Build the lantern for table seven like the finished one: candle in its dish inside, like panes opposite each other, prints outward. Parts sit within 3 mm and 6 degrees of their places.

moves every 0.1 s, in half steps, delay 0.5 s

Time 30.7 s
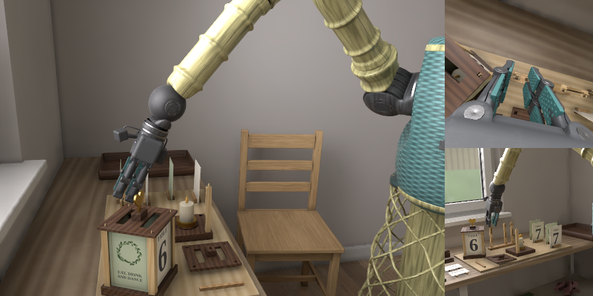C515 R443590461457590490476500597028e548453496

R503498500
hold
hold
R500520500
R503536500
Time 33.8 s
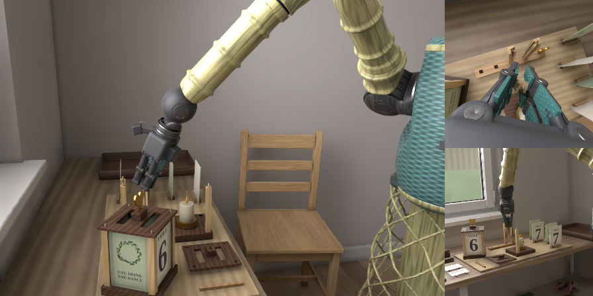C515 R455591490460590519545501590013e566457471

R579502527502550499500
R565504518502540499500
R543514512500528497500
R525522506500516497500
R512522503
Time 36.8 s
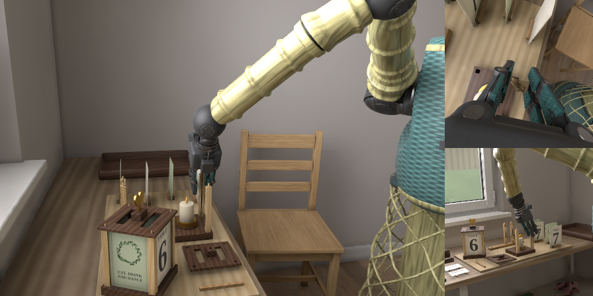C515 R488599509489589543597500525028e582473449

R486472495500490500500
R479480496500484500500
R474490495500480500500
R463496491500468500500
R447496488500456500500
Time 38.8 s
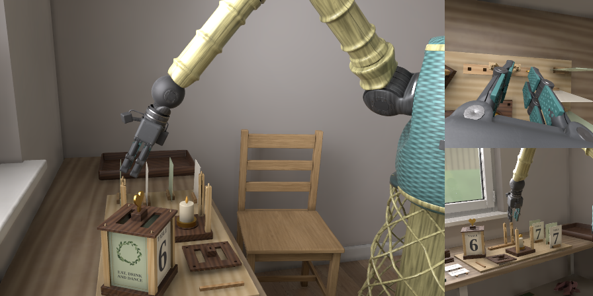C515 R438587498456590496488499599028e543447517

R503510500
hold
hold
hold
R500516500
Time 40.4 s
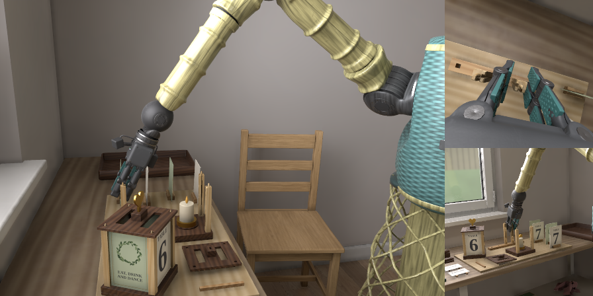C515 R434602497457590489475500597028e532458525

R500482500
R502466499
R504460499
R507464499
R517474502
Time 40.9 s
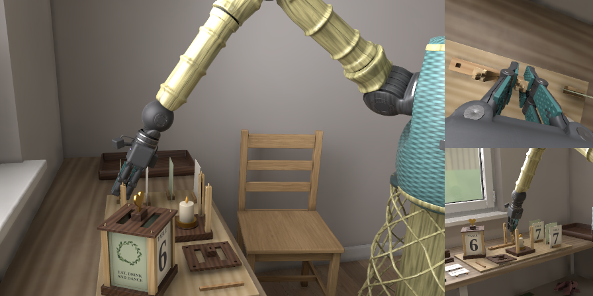C515 R434602497457590489475500597013e532458525

R528482504
R539488505
R549494508
R569496510500502500500
R585496512
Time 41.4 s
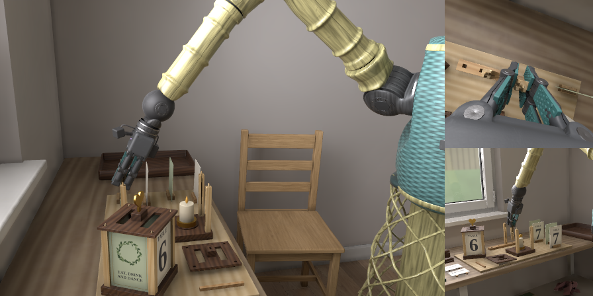C515 R435594497457590489475500597013e536452526

R588494512
R578496513500500497500
R553508509
R526520505
R510522500
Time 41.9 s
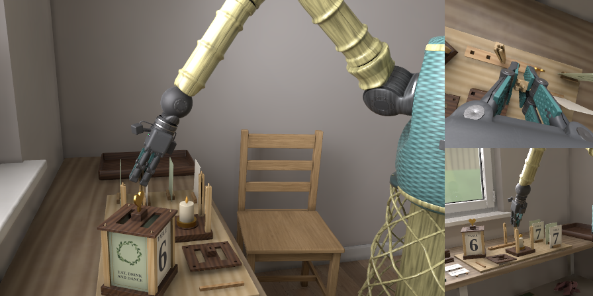C515 R453592500456589489476500597013e544444525

R504516499
R503508500
hold
hold
hold
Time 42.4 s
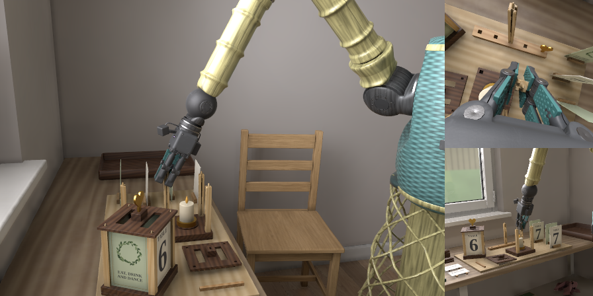C515 R463596502458590489476500597013e548441524

R499504498
R499510498
R500516500
R500516500
R500514500
R500512500
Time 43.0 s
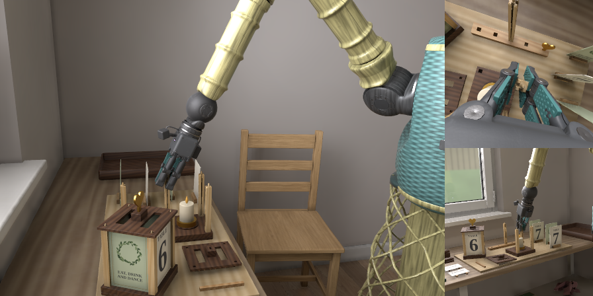C515 R463597502458590489476500597013e547442524

hold
R502502499
hold
hold
R500502500500500500515
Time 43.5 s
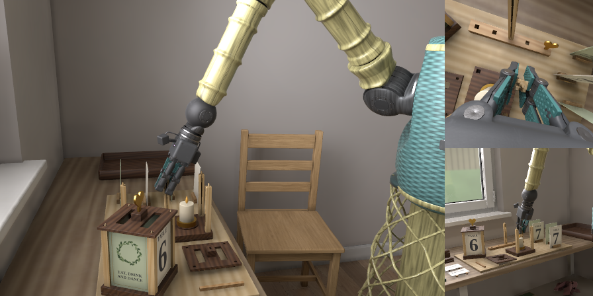C515 R463601502458590489476500597013e544444523

hold
hold
R500498500
R502486499
R502466499
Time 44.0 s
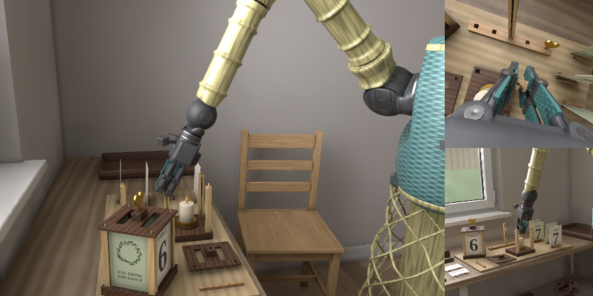C515 R463601502457590490476500597013e544445522

R502446499
R503428500
R502430499
R502446499
R495464496
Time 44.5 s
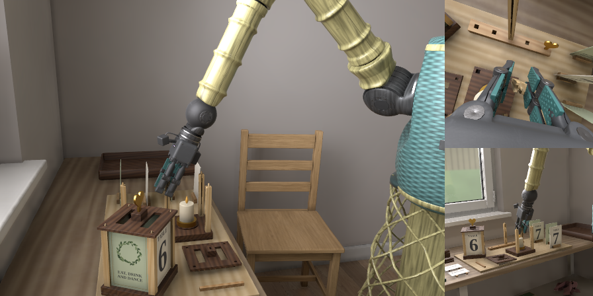C515 R463597502457590489476500597028e546443523

R485472491
R468482479
R447496465
R433510456500502500500
R426514454
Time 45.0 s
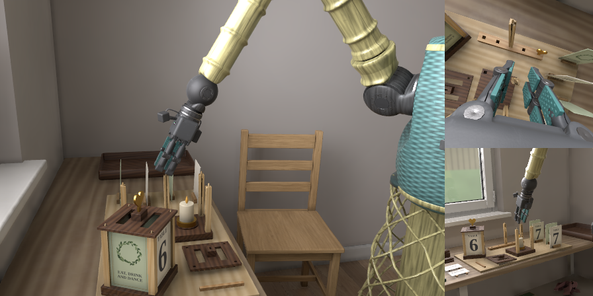C515 R463583501457590489476500597028e555434527

R435510459
R455506469
R467508477
R468514479
R471526482
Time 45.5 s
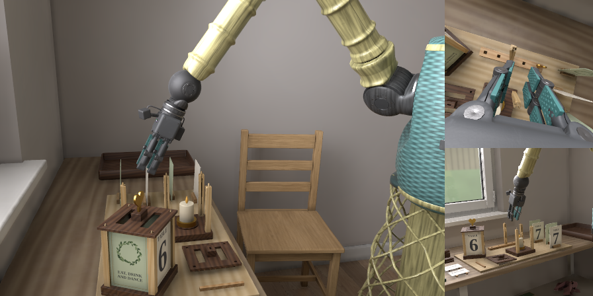C515 R448583492458590490476500597028e549441521

R480534488
R492536493
R499528498
R503520500
hold
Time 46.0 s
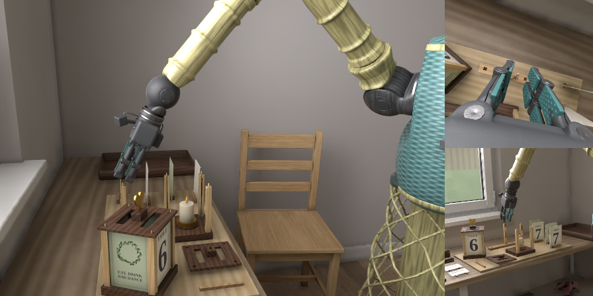C515 R437588485458590490477500597028e542449517

hold
hold
hold
hold
hold
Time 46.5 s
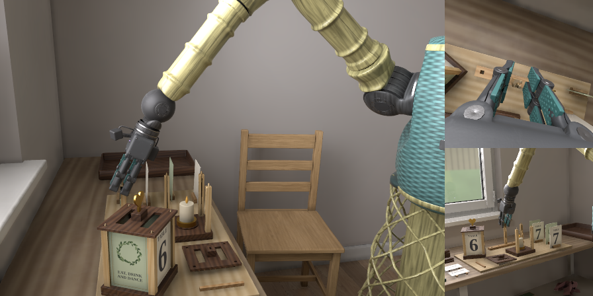C515 R436594485457590490476500597028e538453515

hold
R503518500
R503536500500496500500
R500544500
R498536501
R502520499
hold
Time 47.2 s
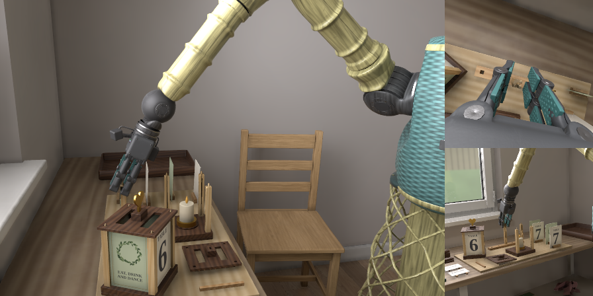C515 R436594485457590490476500597028e538454515

hold
R501498502501500502479
hold
R502498499500500500500
hold
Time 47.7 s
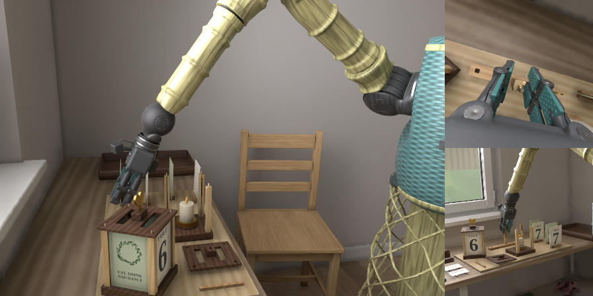C515 R436603485458590489475500597028e534459515

R500496500
R502482499
R502466499
R504458499
R509464498
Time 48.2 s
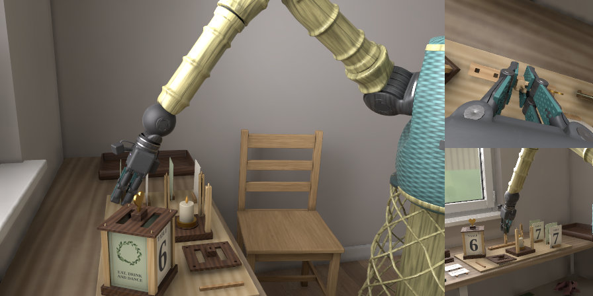C515 R437603485457590489475500597013e535459514

R519476495
R529484492
R543488490
R556492487
R576496484
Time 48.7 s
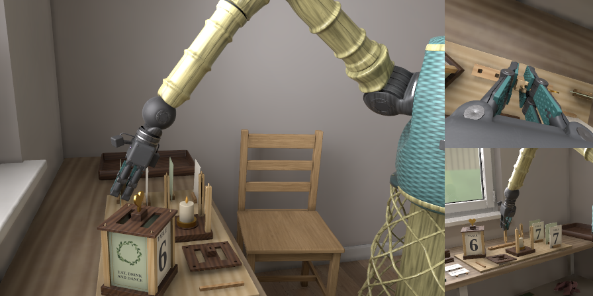C515 R437596485457590489475500597013e538454516

R592496479
R595494479502502499500
R584496481
R557508486
R532520493
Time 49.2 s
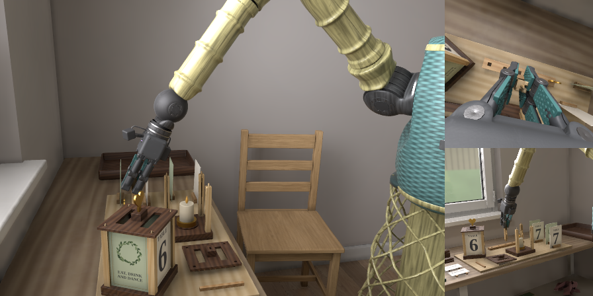C515 R450593482457590489475500597013e546447511

R513522497
R504516499
R502508499
hold
hold
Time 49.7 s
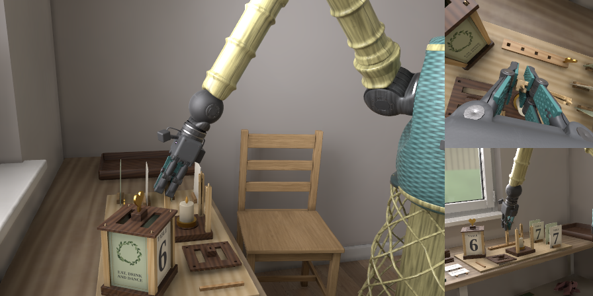C515 R469593478457590490476499597013e557442502

hold
R500506500
R500512500
R500516500
R500516500
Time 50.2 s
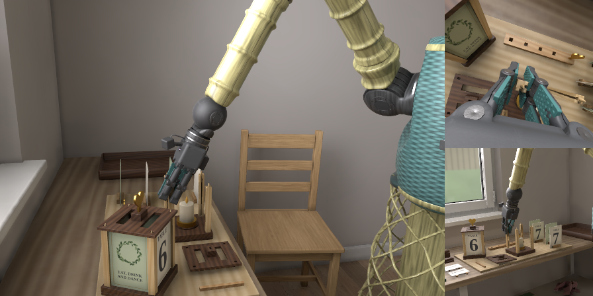C515 R469596478457590490476499597013e555443502

R500516500
R500514500
hold
hold
R500502500500500500515
hold
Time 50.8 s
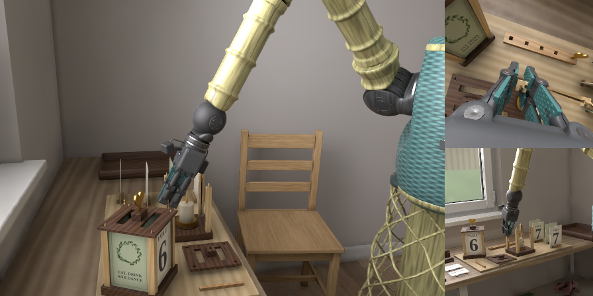C515 R469601478457590490476499597013e553446500

hold
hold
R503494500
R503476500
R500456500
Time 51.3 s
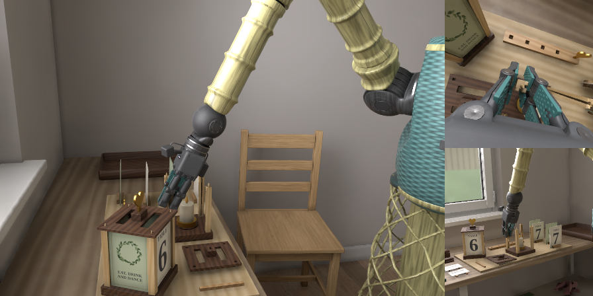C515 R469602478457590490476499597021e552446500

R502436499
R502428499
R502438499
R501456502500502500500
R502468509500506500500
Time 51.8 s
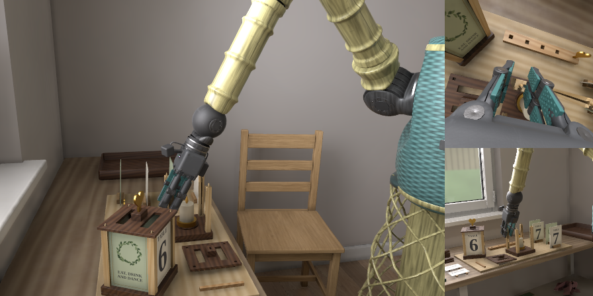C515 R469599478457590490476499597028e555443502

R502474516500510500500
R506484521499514498500
R507496525499518498500
R506504541499526498500
R509506557499536498500
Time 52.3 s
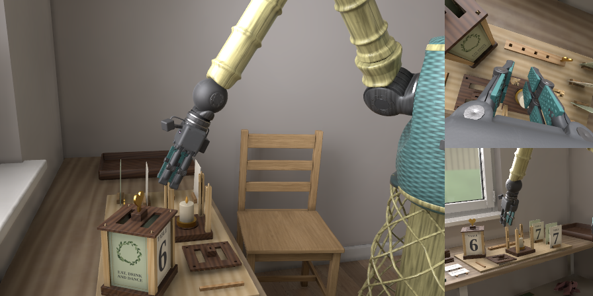C515 R469583478457590490477500597028e563435506

R515508575499548498500
R519510589499556496500
R520510594499560496500
R518510595499562496500
R518510595499564496500
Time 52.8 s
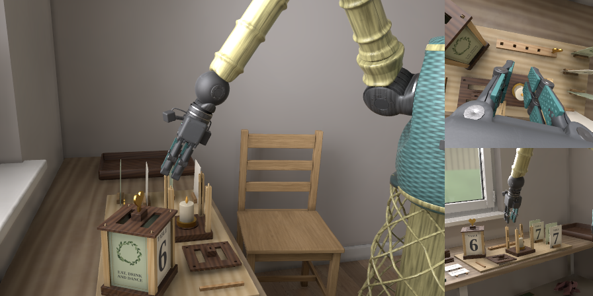C515 R471581486457590497495501600028e568434501

R519510596499564496500
R519510596499562496500
R518510595498562497500
R520510594499560496500
R519510589499558496500
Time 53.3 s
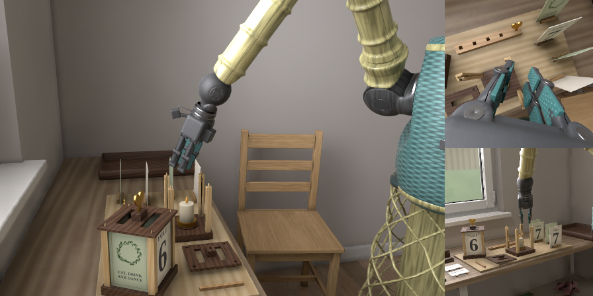C515 R475584511464592517547502588028e571439489

R515510575499550496500
R511510557500538497500
R508514537502524499500
R506522521500514500500
R503526510
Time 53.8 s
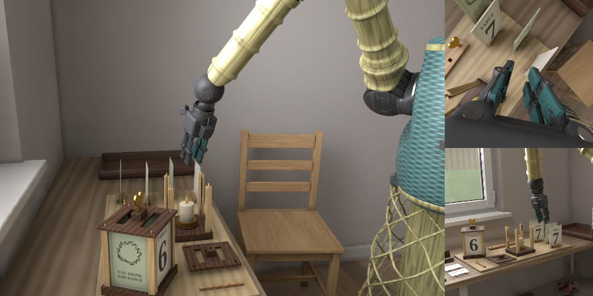C515 R481587539484594531590501543028e565447483

R501526504
R502516499
hold
R502498499
hold
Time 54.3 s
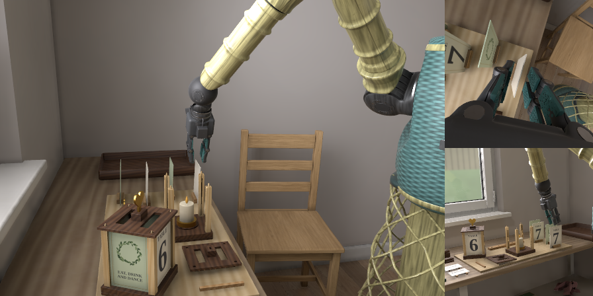C515 R483592548492594533597500523028e559453483

hold
hold
hold
R500500500
hold
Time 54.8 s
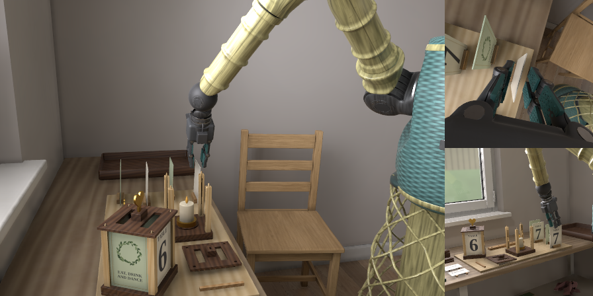C515 R483594548491594533597501524028e557454483

hold
hold
R502498499
R500506500
R498522501
